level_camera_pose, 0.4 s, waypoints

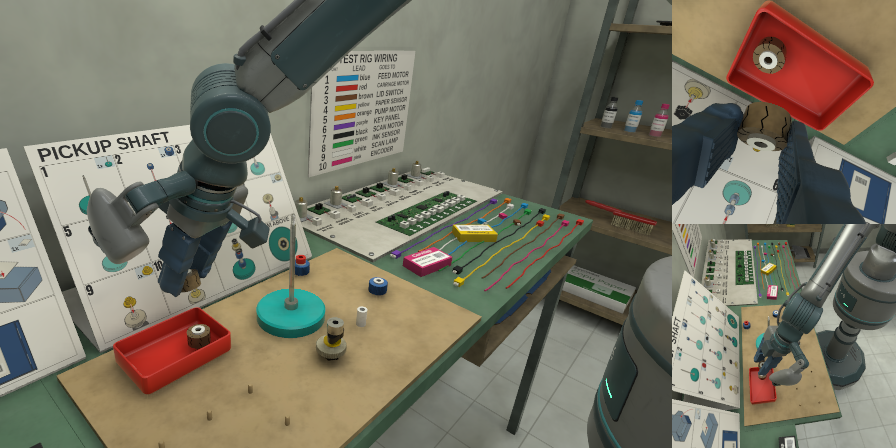R -189 316 495, -36 91 19, -46 1 -89, 30. Base. Camera 1248, 3 41 91, 100 -6 0
R453579374464591519454501411030 B500500500

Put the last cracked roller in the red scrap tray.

R444590368456577546427500431024
